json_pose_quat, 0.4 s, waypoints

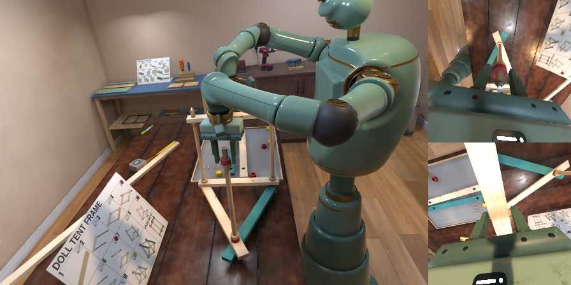R 445 34 390, 0 0 -100, 0 100 0, 48. L 442 349 390, 0 0 -100, 99 -16 0, 40. Base. Camera 346 1036 825, 15 -86 -48, -99 -11 -12
{"right": {"position": [0.445, 0.034, 0.390], "rotation": [0.000, 0.002, -1.000, 0.000], "gripper": 0.048}, "left": {"position": [0.442, 0.349, 0.390], "rotation": [0.002, -0.763, -0.646, 0.000], "gripper": 0.040}, "base": [0.000, 0.000, 0.000]}

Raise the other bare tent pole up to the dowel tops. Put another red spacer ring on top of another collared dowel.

{"right": {"position": [0.444, 0.034, 0.402], "rotation": [0.001, 0.002, -1.000, 0.000]}, "left": {"position": [0.443, 0.350, 0.400]}}
